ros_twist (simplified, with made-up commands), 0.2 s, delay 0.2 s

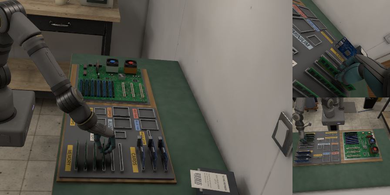R 453 -227 54, 4 -3 -100, 99 -9 5, 0, tips 13 33 104, 20 45 106, 5 46 105. Base. Camera 381 -1149 798, 17 85 -49, 98 -12 13

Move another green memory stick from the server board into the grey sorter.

twist: {linear: {x: -0.004, y: -0.001, z: -0.002}, angular: {x: 0.00, y: 0.00, z: 0.00}}
gripper: {position: 0.000}
thumb: {thumb_x: 0.000, thumb_y: 0.000, thumb_z: 0.000}
index: {index_x: 0.000, index_y: 0.000, index_z: 0.000}
middle: {middle_x: 0.000, middle_y: 0.000, middle_z: 0.000}
cmd_vel: {linear: {x: 0.000, y: 0.000}, angular: {z: 0.00}}
